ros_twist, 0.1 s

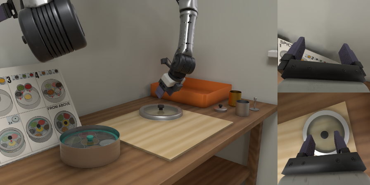R 74 -466 109, 59 -12 -80, -19 -98 1, 53. L 281 80 441, 95 14 -27, 18 -98 12, 94. Base. Camera -601 572 429, 60 -76 -25, -79 -62 0

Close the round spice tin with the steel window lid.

right_twist: {linear: {x: 0.022, y: 0.000, z: -0.070}, angular: {x: 0.00, y: 0.00, z: 0.00}}
right_gripper: {position: 0.053}
left_twist: {linear: {x: 0.000, y: 0.000, z: 0.000}, angular: {x: 0.00, y: 0.00, z: 0.00}}
left_gripper: {position: 0.094}
cmd_vel: {linear: {x: 0.000, y: 0.000}, angular: {z: 0.00}}
